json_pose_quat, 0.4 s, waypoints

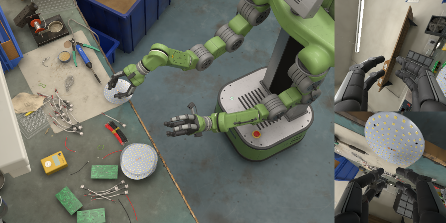R 795 -145 824, 79 -8 -61, -21 90 -39, 25, tips 18 -21 147, 18 20 146, -18 20 146, -18 -20 147. L 699 175 965, 85 -8 52, 48 -30 -82, 25, tips 18 20 147, 18 -20 147, -18 -20 147, -18 20 147. Camera 1050 812 2454, -22 -41 -88, -89 47 0
{"right": {"position": [0.795, -0.145, 0.824], "rotation": [0.423, -0.184, 0.877, -0.135], "gripper": 0.025, "thumb": [0.018, -0.021, 0.147], "index": [0.018, 0.020, 0.146], "middle": [-0.018, 0.020, 0.146], "ring": [-0.018, -0.020, 0.147]}, "left": {"position": [0.699, 0.175, 0.965], "rotation": [0.500, -0.373, 0.315, -0.716], "gripper": 0.025, "thumb": [0.018, 0.020, 0.147], "index": [0.018, -0.020, 0.147], "middle": [-0.018, -0.020, 0.147], "ring": [-0.018, 0.020, 0.147]}}

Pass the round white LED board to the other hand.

{"right": {"position": [0.734, -0.149, 0.816], "rotation": [0.432, -0.280, 0.800, -0.309], "thumb": [0.018, -0.021, 0.146], "index": [0.018, 0.021, 0.146], "middle": [-0.018, 0.021, 0.146], "ring": [-0.018, -0.020, 0.146]}, "left": {"position": [0.711, 0.102, 0.916], "rotation": [0.395, -0.316, 0.511, -0.695], "gripper": 0.024}}
